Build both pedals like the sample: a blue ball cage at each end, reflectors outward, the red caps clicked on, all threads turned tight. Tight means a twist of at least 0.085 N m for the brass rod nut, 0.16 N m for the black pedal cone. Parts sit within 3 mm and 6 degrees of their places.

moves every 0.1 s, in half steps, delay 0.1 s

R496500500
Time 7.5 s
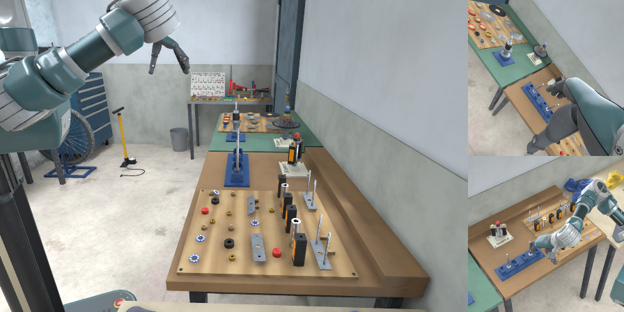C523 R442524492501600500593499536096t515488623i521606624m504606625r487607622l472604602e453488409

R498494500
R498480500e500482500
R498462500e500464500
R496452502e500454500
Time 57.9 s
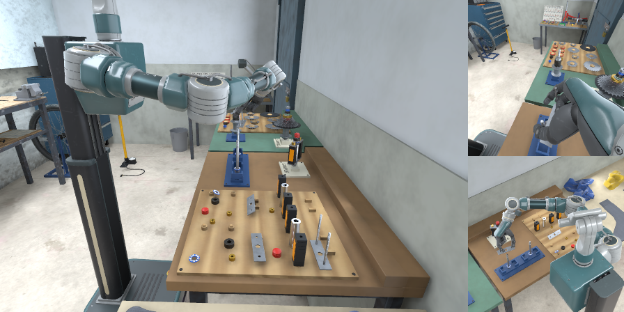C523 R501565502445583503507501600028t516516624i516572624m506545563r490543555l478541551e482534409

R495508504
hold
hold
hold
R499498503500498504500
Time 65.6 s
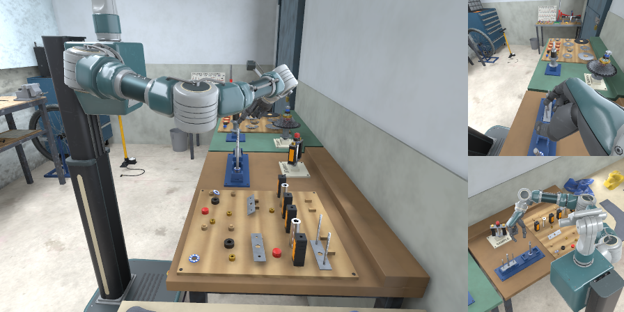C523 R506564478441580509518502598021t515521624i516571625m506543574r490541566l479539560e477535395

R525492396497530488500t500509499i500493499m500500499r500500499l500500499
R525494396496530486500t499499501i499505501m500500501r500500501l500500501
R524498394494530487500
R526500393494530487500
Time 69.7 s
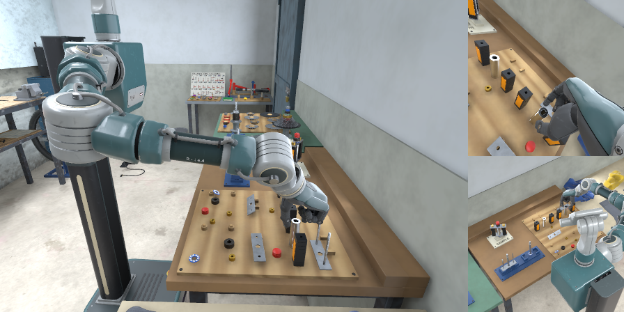C523 R534596374492598518593500536018t515524624i515570626m506544574r490540566l478539560e436535355

R497510503
R496510502
R496508502
hold
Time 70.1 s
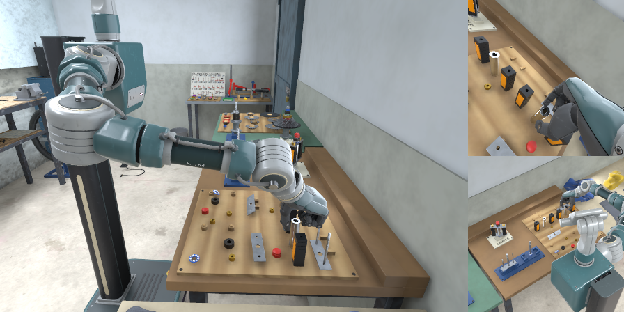C523 R534599374492598518593500536018t515524624i515570626m506544574r490540566l478539560e436536355

hold
hold
Rt500506500i500494500
hold
Ri500494500
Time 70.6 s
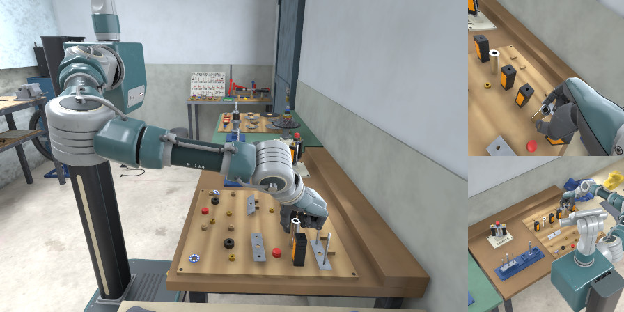C523 R534599374492598518593500536014t515526624i515567626m506544574r490540566l478539560e436536355

Rt500504500i500494500
Rt500504500i500494500
Rt500504500i501494500
Rt501504499i501495498
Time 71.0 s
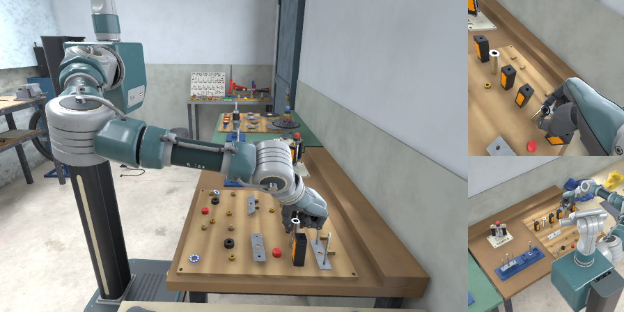C523 R534599374493598518593500536008t515530625i515562626m506544574r490540566l478539560e436536355

Rt501510497i502489496m500500498r500500498l501500498
Rt502516495i503485494m500500497r500500497
Rm500500497r500500497l501501497
Rt501517495i502484495m500500497r500500497
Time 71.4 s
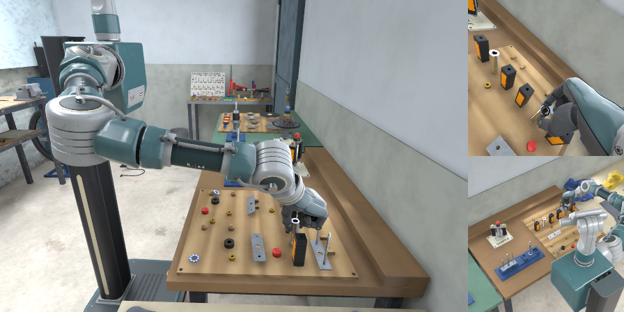C523 R534599373492598518593500536006t515531624i517560625m506544572r490540564l479539558e436536355

Rm500500497r500500497l501500497
Rt502517495m500500497r500500497l500500498
Ri502484494m500500497r500500497l500500498
Rt503516495m500500497r500501497l500500498
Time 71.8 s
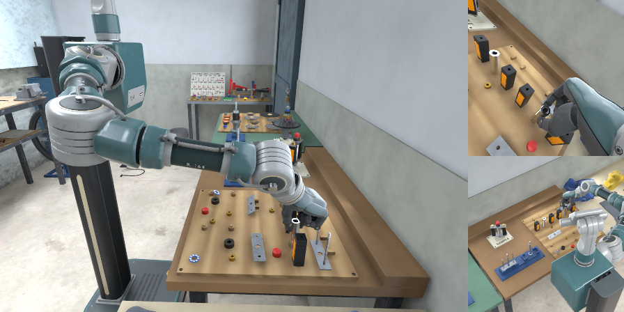C523 R534599374492598518593500536006t514532624i516560626m506544568r490540560l479540555e436536355

R499488503
R499470503m500500497r500501498l500501498
R498444505
R495420509
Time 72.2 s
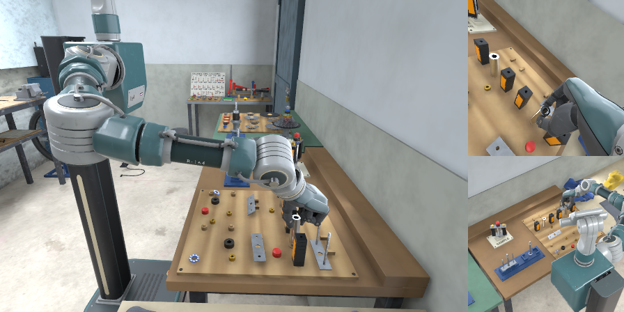C523 R534596374492598518593500536006t515531625i515560626m507544565r490541557l478540552e436535355

R492404521m500501498r500501499l500501499
R488400536e491462491
R485406553
R483416567r499501499
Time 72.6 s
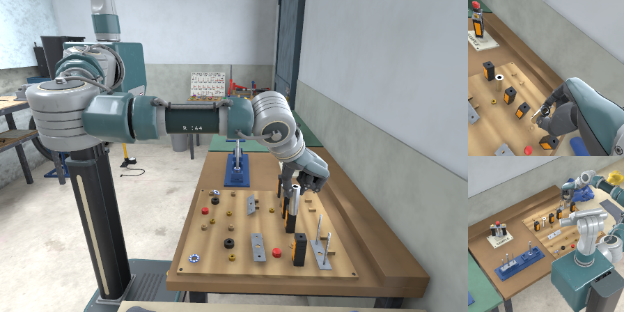C523 R533577378493598518593500536006t515531625i515560626m507545563r490542556l478542551e433529353

R479428583
R476440591
R474450596
R474458600
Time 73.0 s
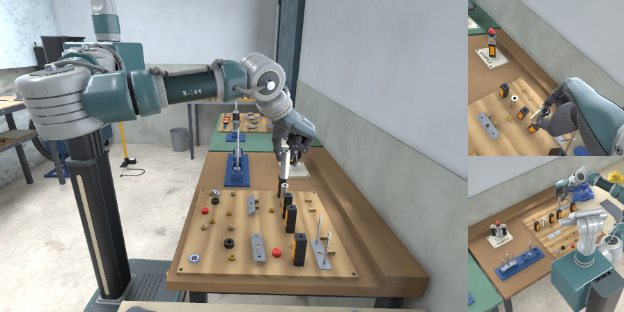C523 R529563395493598518593500536006t515531625i515560626m507545563r489543556l478542551e432524352

R473466605
R474472607e521488508
R473478607
R473480607
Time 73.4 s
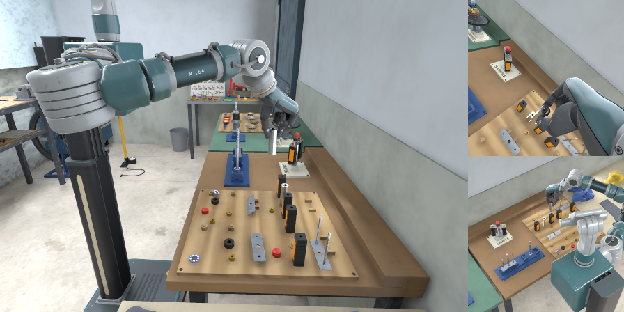C523 R524556416493598518593500536006t515531625i515560626m507545563r489543556l478542551e436522354

R471486608
R473488607
R473492607
R471494608e554490537
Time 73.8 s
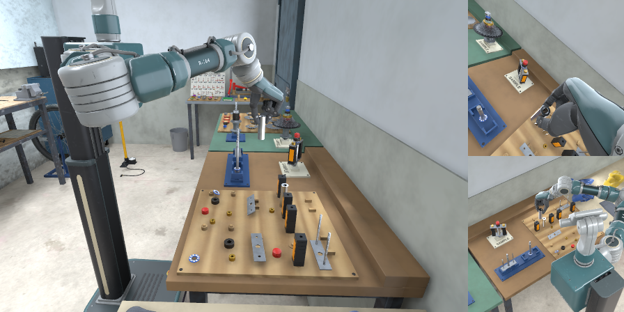C523 R519553438493598518593500536006t515531625i515560626m507545563r489543556l478542551e445521358

R471496608e559490541
R471498608e559492547
R473502609e564498557
R473502607e564498563
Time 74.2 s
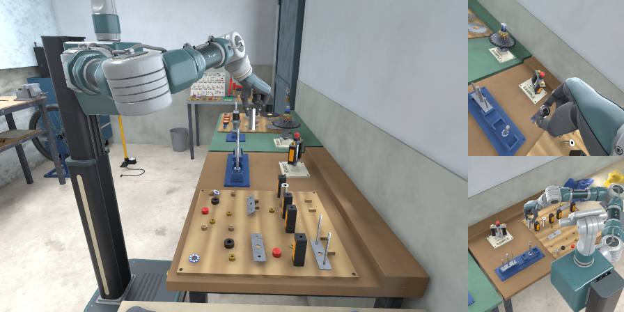C523 R513553461493598518593500536006t515531625i515560626m507545563r489543556l478542551e457519367

R471506608e562498568
R471508608e559494576
R473510607
R473514603
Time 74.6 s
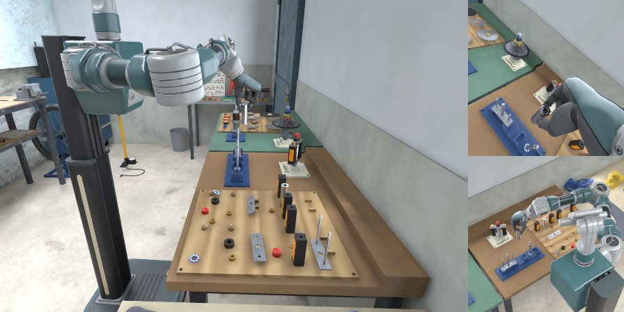C523 R508555483493598518593500536006t515531625i515560626m507545563r489543556l478542551e470518382

R475518593
R479522578
R485524553
R491526528t501517495
